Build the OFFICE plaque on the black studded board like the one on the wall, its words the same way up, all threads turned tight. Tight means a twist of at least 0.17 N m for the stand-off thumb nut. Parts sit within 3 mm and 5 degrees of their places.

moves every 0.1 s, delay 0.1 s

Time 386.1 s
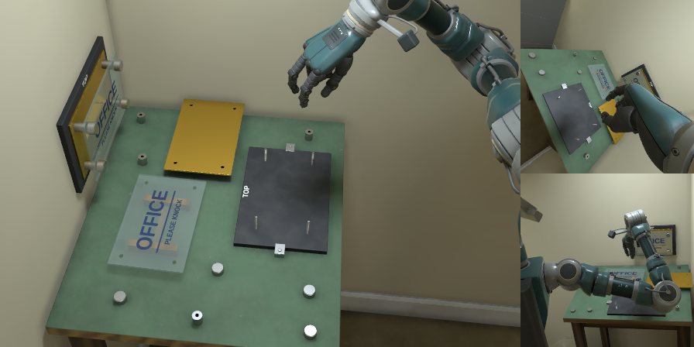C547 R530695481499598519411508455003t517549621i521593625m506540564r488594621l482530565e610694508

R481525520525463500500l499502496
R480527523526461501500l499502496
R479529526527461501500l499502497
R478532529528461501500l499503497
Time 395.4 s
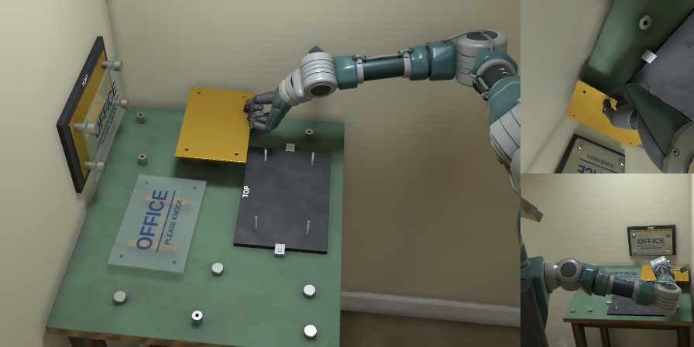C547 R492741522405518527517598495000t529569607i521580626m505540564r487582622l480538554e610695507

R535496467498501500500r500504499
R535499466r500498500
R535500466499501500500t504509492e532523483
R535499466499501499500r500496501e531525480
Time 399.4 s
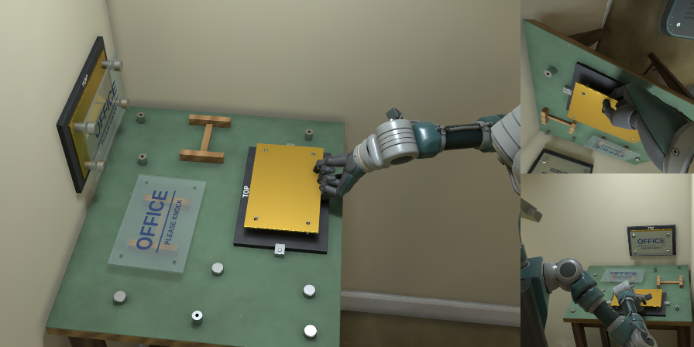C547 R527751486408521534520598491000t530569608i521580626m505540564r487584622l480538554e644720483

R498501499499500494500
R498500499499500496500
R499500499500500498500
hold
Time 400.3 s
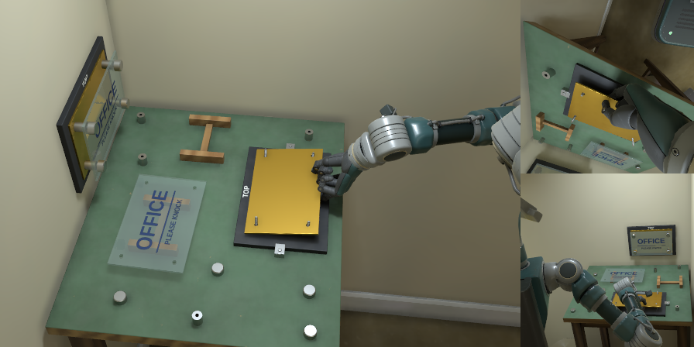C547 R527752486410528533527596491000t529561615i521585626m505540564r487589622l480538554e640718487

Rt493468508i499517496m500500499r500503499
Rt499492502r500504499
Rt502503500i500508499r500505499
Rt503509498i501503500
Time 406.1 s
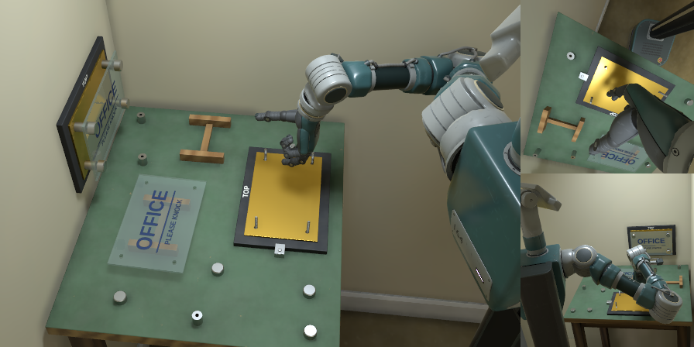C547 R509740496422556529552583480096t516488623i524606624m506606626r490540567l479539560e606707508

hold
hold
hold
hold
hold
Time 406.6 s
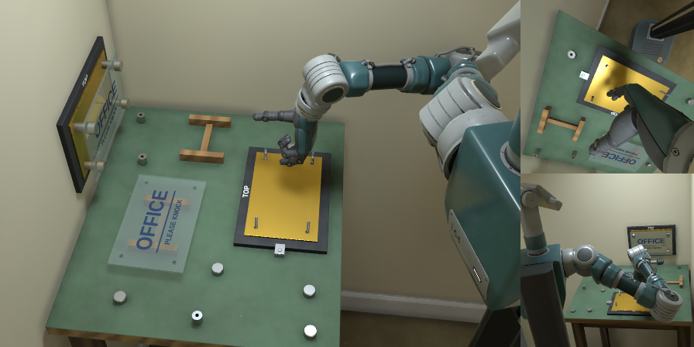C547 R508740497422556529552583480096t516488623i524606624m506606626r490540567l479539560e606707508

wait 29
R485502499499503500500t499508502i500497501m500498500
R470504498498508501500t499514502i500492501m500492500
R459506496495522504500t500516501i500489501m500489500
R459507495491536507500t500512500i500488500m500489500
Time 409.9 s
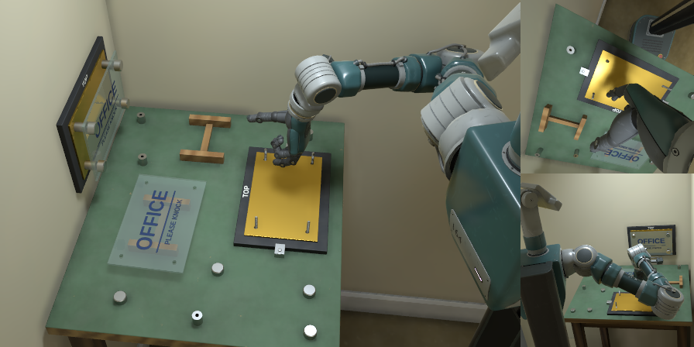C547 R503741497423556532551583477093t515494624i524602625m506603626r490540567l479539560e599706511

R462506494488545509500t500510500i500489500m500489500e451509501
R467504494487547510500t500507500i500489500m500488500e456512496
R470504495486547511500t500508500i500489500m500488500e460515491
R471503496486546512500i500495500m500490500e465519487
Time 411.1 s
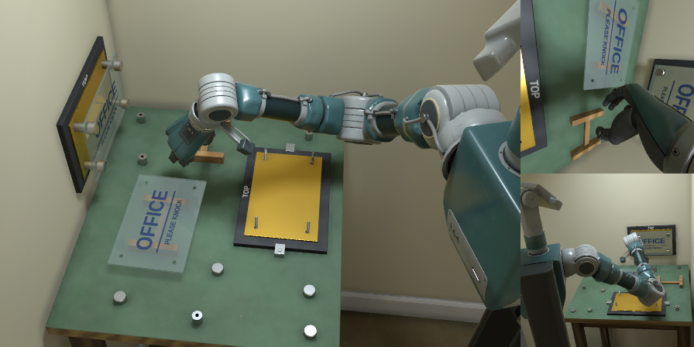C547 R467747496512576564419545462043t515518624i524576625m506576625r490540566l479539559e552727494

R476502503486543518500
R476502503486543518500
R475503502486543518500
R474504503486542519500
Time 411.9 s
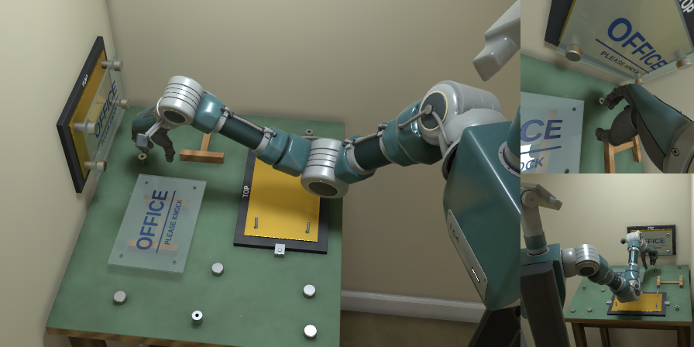C547 R444751497509599506423503564047t515516624i524578625m507578625r490540566l479539559e535736469

R491505509498508505500
hold
R501499500
hold
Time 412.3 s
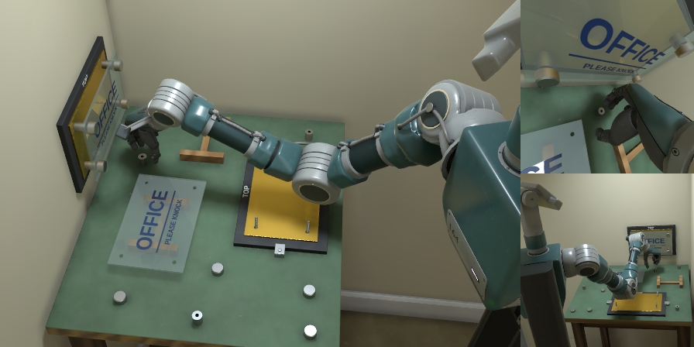C547 R439753500500600500434500575047t515516624i524578625m507578625r490540566l479539559e531735466

R501500500t500503500i500497500m500497500
R498502504t500505500i500495500m500495500
R494506509i500495500
R492509512t500504500i500495500m500495500
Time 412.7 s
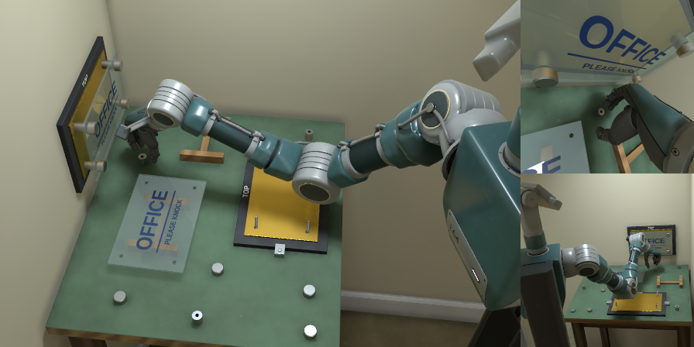C547 R438754501500600500434500575040t515519624i524574625m507574625r490540566l479539559e531735467

R493512512t500504500i500495500m500495500
R496516507i500495500m500495500
R499519502t500503500i500495500m500495500
R501515499t500504500i500495500m500495500
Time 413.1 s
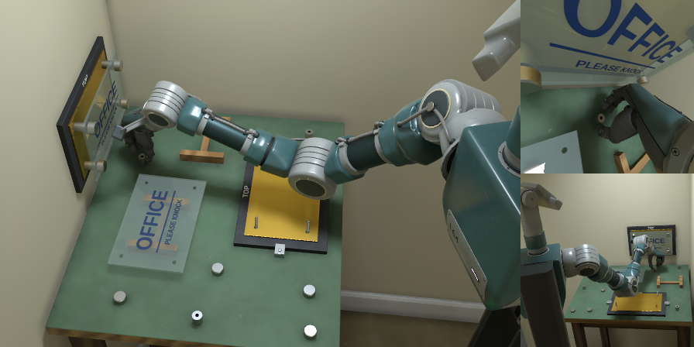C547 R435760506500600500434500575030t515523624i524568625m507568625r490540566l479539559e530733468

R502508499i500495500m500495500
R502502499t500504500i500495500m500495500
Rt500504500i500495500m500495500
Rt500504500i500495500m500495500
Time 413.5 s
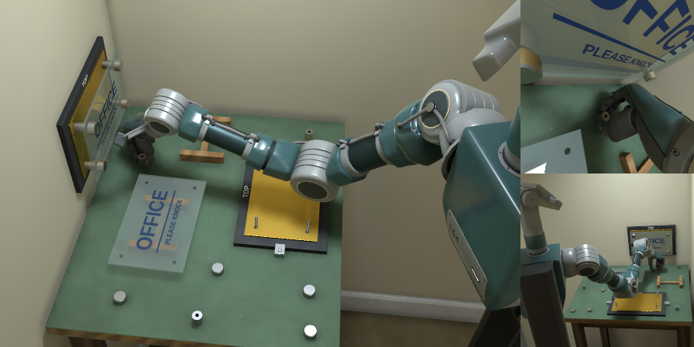C547 R435764506500600500434500575020t515527624i524562625m507562625r490540566l479539559e531734467

Rt500504500i500495500m500495500
Rt500504500i500494500m500495500
Rt500499500i500499500m500495500
Rm500495500
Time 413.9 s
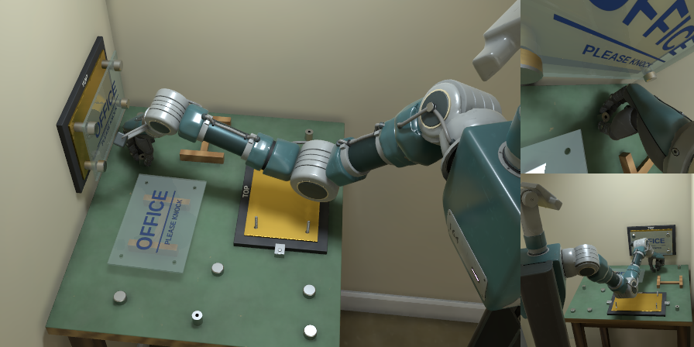C547 R435763506500600500434500575013t515529625i524557626m507556626r490540566l479539559e531734467

Rt500506499i499496499m499499499
R502499499t501512497i499494498m499498498r500501498l500500498
R503499499t500511498m500500499r500500497
Rm500498499r500500497l500500497
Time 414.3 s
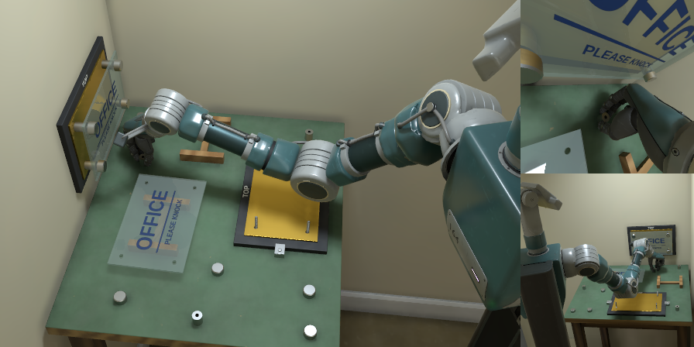C547 R435763506500600500434500575011t515530624i524557626m506555625r490540565l479539558e531734467

Rt501509498i499494498m500497498r500500497
Rr500500497l501501497
Rr500500497
R503491497500497500500r500500497l501501498
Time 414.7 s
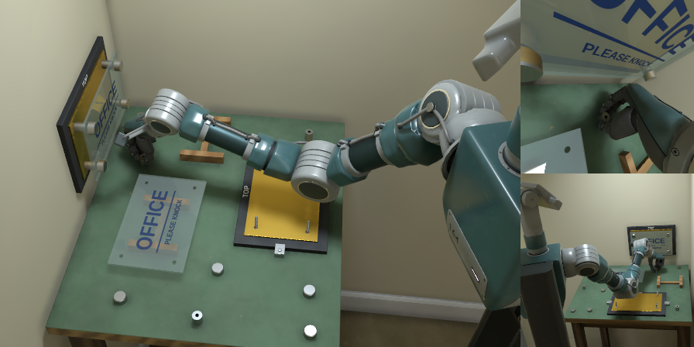C547 R435763506500600500434500575010t515531624i525556626m506556625r490540561l479540555e531734467

R505477494500493500500t502510497r500501497l500500498
R514470488500482500500i498494498m500496499l500500498
R528473479500466500500r500501498
R538482475500454500500l500501499
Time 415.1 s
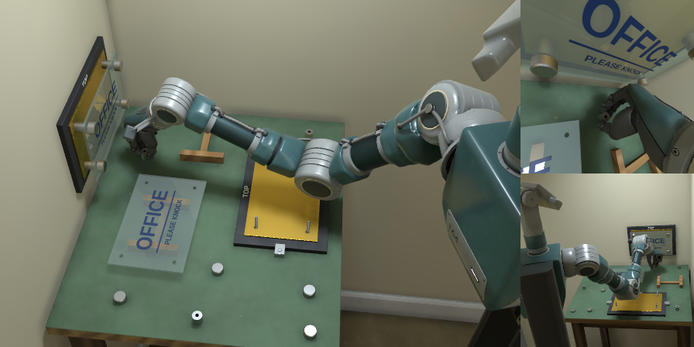C547 R439756502500600500422500562010t515531624i524557626m506556625r491541558l479540553e533735469

R540489476500450500500t501511497i498492497m499495498r499501499l500501499
R538494479499449500500t501512497r499501499
R535496481499449500500l500501499
R533495483499449500500r500501499
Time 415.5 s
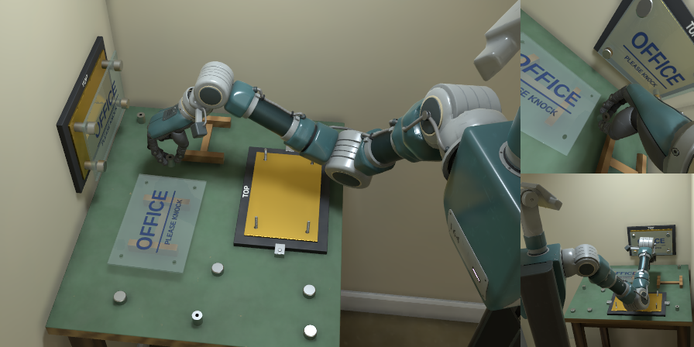C547 R454752493501600501400501498010t515531624i524556626m506555625r490542557l479541552e549738479

R532496484499449500500
R531496484499449500500
R530496484499449500500e498486517
R529496485499449500500
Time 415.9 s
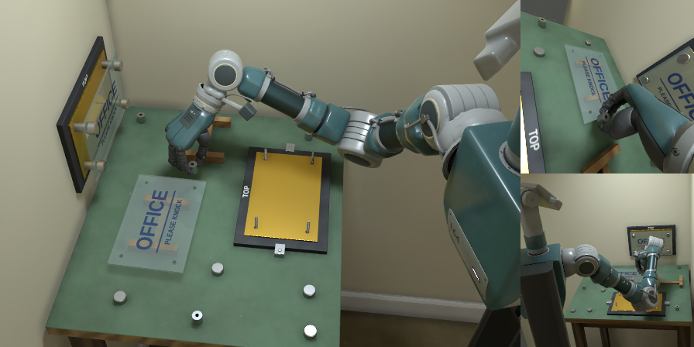C547 R467751486500600501426501433010t515531624i524556626m506555625r490542556l478542551e556733489

R529496485499449500500e495473526
R528495485500449500500e498456539
R529496486500449499500e496445542
R529497486500449499500e490448532
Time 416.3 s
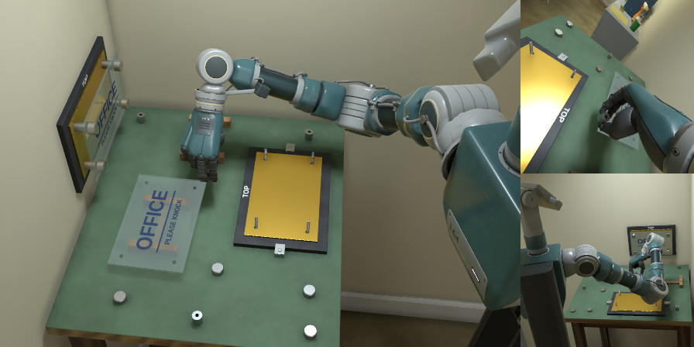C547 R478749479499600501489501401010t515531624i524556626m506555625r490542556l478542551e555723499

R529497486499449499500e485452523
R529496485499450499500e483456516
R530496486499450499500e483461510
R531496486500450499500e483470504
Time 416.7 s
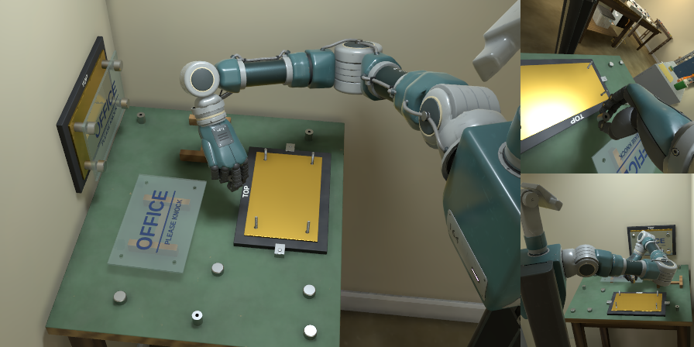C547 R489749473500600501557501418010t515531624i524556626m506555625r490542556l478542551e551703510

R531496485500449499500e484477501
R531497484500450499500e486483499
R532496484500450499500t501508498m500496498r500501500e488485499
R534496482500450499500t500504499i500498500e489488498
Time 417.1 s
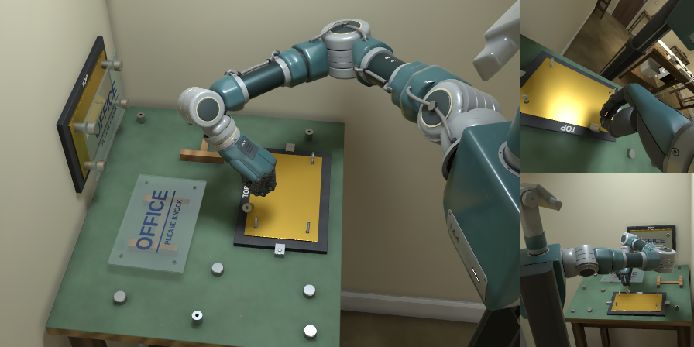C547 R501747467500600500597500475000t516540622i523551624m506551623r490542556l478542551e544693511

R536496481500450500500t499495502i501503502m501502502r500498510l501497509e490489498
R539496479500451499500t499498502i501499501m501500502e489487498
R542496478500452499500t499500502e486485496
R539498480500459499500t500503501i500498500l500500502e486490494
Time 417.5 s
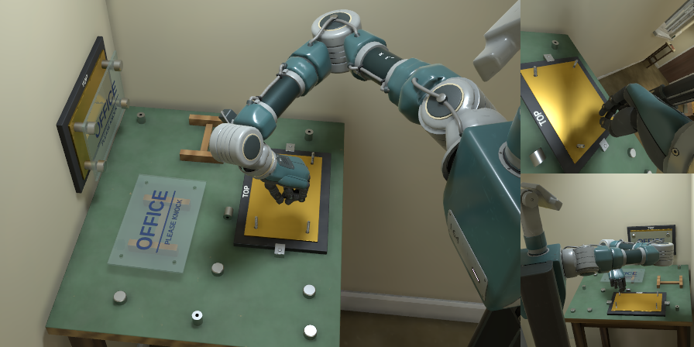C547 R516745460500600500590500544000t515538624i524552625m506551625r490540565l479539559e540688510

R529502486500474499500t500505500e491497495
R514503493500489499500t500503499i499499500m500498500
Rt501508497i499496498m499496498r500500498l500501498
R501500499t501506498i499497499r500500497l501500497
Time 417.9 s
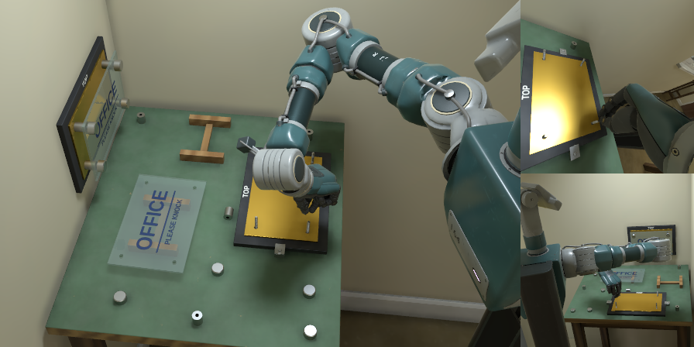C547 R525746455500600500571500571000t515540625i523551625m507551626r490540566l479539560e535686508

Rt500504499m500498499r500500497l501500497
R501499499500500500500t500502500i500501501m500498499
Rt500491502i502514503m499493492
R501500499t500476504i500533504m498487475r500500501l500500501
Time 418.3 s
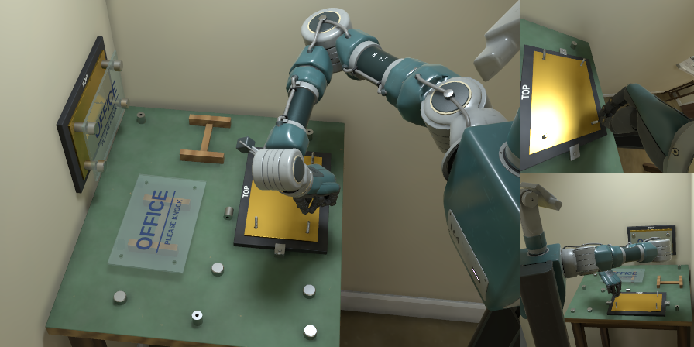C547 R525746455501600500571499571000t515540625i524551626m506550625r490540563l479539557e535686508

Rt498462501i494545500m500491459r500500502
Rt500458497i493537497m501501460l500500502
Rt501469495i495523495r500500502l500500502
Ri495512496r500500502
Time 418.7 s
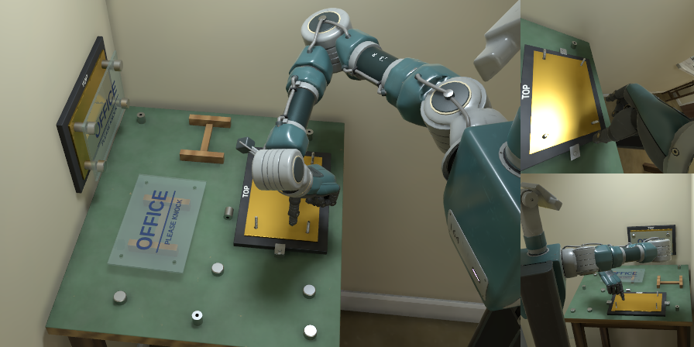C547 R525746455501600500571499571055t514499626i519598627m506541579r490540564l479539558e535686508

Rm500502498
hold
hold
hold
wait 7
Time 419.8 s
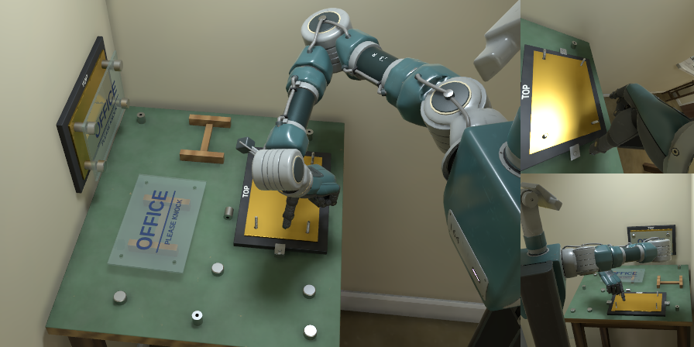C547 R525746455501600500571499571072t515488623i515605624m506544575r490540566l479539559e535686508

hold
R486501504500504500500t500509501i500496501
R471504508500511500500t500514502i500491502
R465505510500528501500t500516501i500488501
R469505509500543501500t499513500i500492499
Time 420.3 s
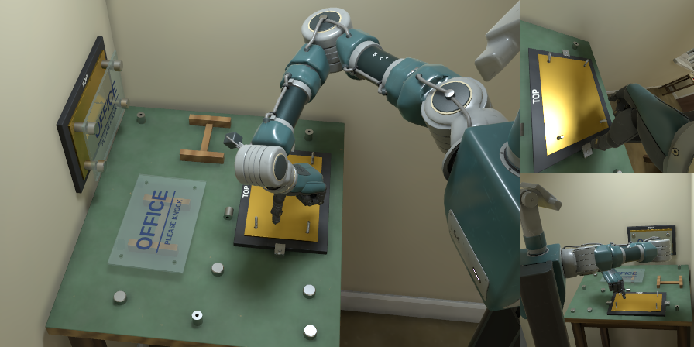C547 R517747457501600500578499563057t515498625i515596627m506544575r490540566l479539559e535686508

R473503508501551501500t499511500
R477503506500552500500t500512500i500493499
R479503505500552500500t500511500i500489500
R480503506500552501500t500503500i500487500
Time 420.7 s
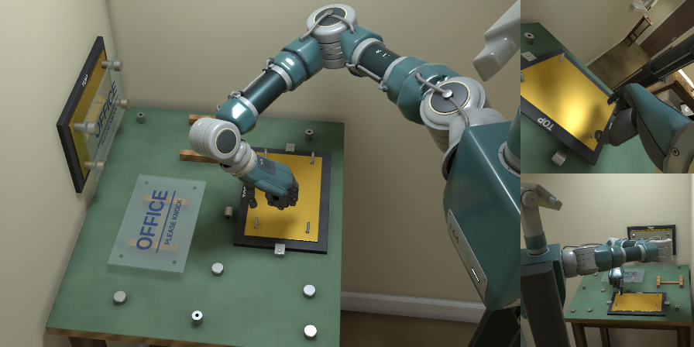C547 R506749460501600500600499497037t515513625i515587625m506544575r490540566l479539559e537684510

R480502506500552501500t500502500i500493500
R480502506500553501500t500501500i500495500
R480503505500553501500i500497500
R479504505500552501500i500497500
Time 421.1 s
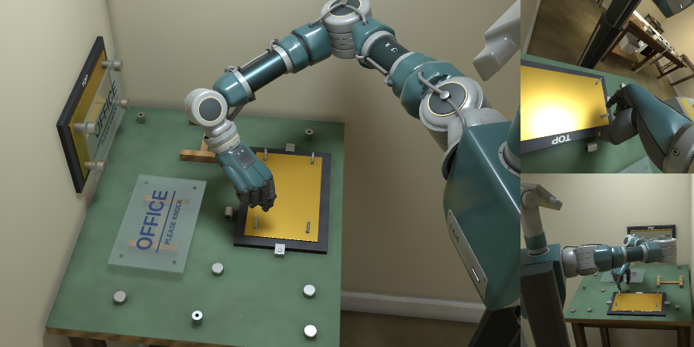C547 R497750463501600500571499429028t515517625i515577625m506544575r490540566l479539559e544681514

R477505506500552501500t501512498i501487498m500500498r500500498l500500499
R476507507500550501500t500503500i500498500m500500499r499500500l500500501
R482514505500539501500t501511498i501491498m500500498r500500498l500500499
R489519503500526501500t500495501i500506501m500500501r500500501l500500501
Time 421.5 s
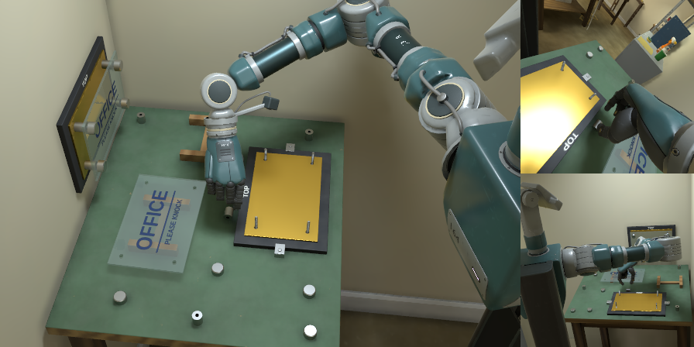C547 R488753466501600500507500400018t515523624i516570625m506544573r490540565l479539559e552676517

R496514500500513501500
R499505499i499506501
hold
hold
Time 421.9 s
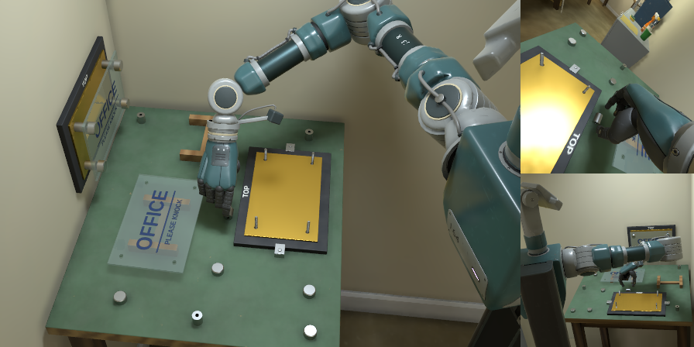C547 R485758467501600500490500401024t515520625i515574625m506544574r490540566l478539560e554676518

hold
R502508498t500505500i500498500
R502516497t500507500i500496500
R501517497i500496500
R500512499t500506500i500496500
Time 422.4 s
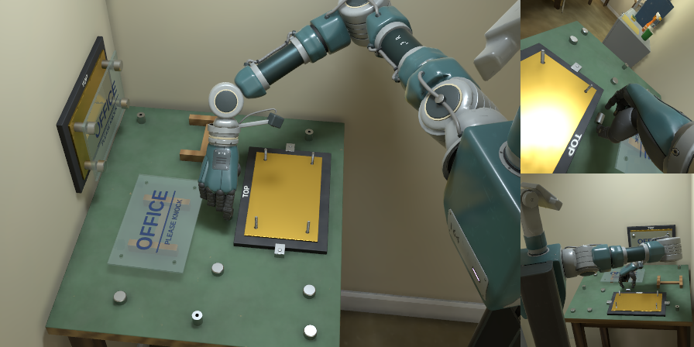C547 R486761466501600500490500400020t515523625i515572625m506544574r490540566l478539560e553677517

R501508499t500505500i500496500
R502505499t500505500i500496500
Rt500505500i500496500
Rt500505500i500496500
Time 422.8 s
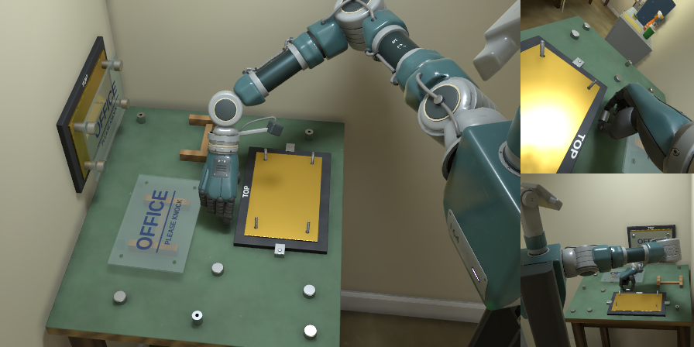C547 R486765466501600500491500400011t515529625i516568625m506544574r490540566l478539560e552679517

Rt500506499i500496500
Rt500501499i500498500
Rt500505498i500495499r500500499l500500499
Rt501510497i501491497m500500497r500500497l501500497
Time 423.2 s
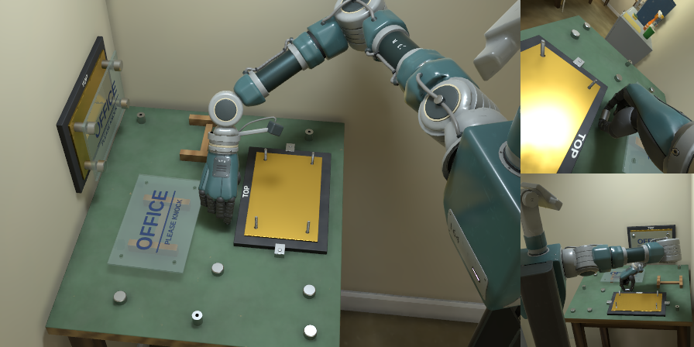C547 R486765466501600500491500400008t515532625i515566626m506544574r490540566l478539560e552679517

Rt501514496i501487496
Ri502488496m500500497r500500497l501501497
R501497499m500500497r500500497l501501497
R502484497m500500497
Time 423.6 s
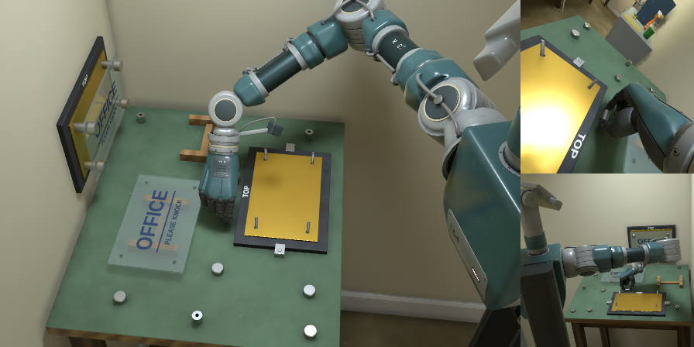C547 R486765466501600500491500400006t515533624i515564625m506544571r490540563l479539557e552679517

R504470492500501500500m500500497r500500497l500500498
R512470473500504500500
R520481454501507500500m500500497r500501497l500500498
R524491442500510500500
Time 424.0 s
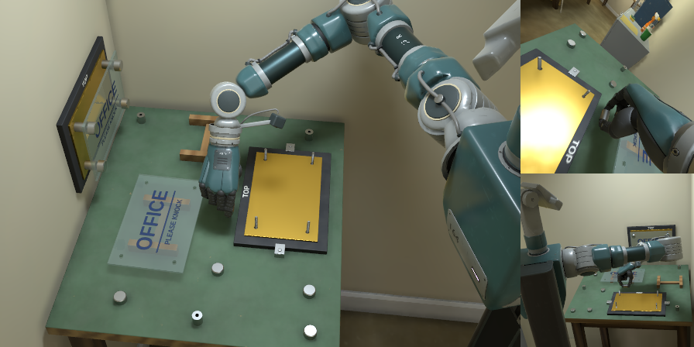C547 R487757462501600500488500401006t515533624i516564625m506544568r490540560l479540554e554675518

R524497440500511500500
R524504443500510500500t502513496i501489497m500500497r500501498l500501499
R521510449499509500500e485512494
R514518467499506500500
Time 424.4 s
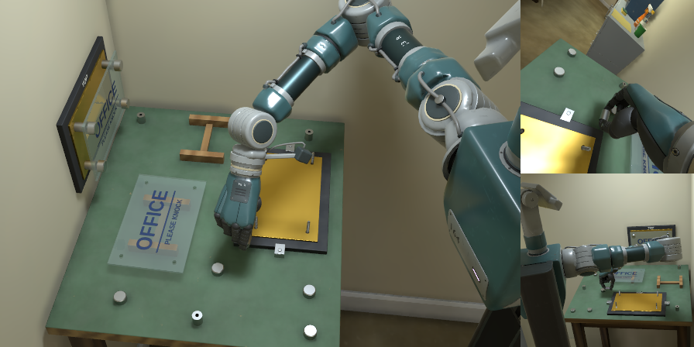C547 R496755439500600501475501403006t515533624i516564625m506544565r490541558l479540552e552677517

R507521485m500501499r499501499l500501499
R503516497
R501506499500501500500
hold
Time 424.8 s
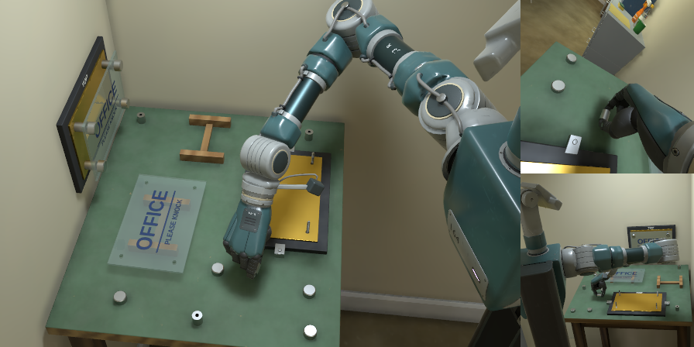C547 R500762430501600500470500405006t515534624i515564625m506545563r490542556l478542551e548682515

hold
R501502499
R501505500
R501506500
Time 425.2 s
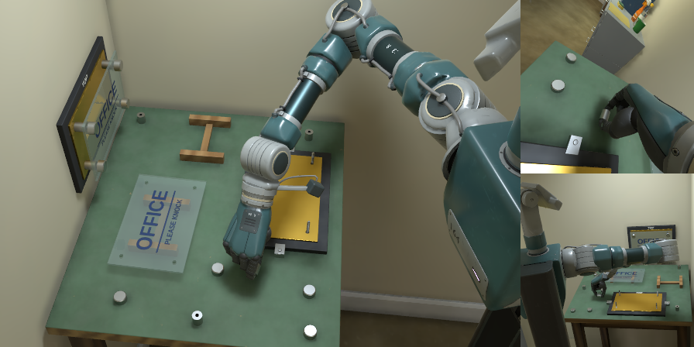C547 R499763430501600500469500405006t515534624i515564625m506545563r490542556l478542551e548682515

R501504499
R501502499
hold
hold
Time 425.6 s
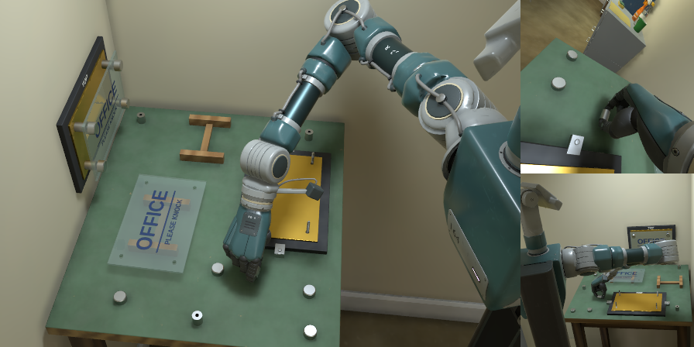C547 R499765430501600500469500405006t515534624i515564625m506545563r490542556l478542551e547683515

hold
Rt501506498i501494498
Rt500501500i500499500
Rt500499500i500501500
Rt500498500i500501500
Rt500498500i500502500
Rt500497500i500503500
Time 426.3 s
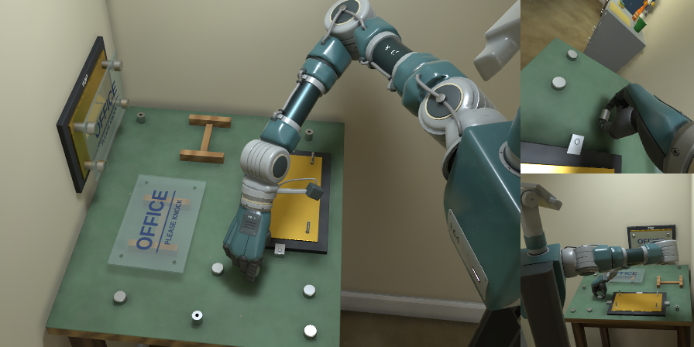C547 R499765430501600500469500405009t515532624i515566625m506545563r490542556l478542551e547683515

Rt500490500i500508500m500499504r500500503l501498502
Rt500488500i500509500m500499506r500499504l501497503
Ri500505500m500500506r501497504l500498505
Ri500502500m500500506r500499505
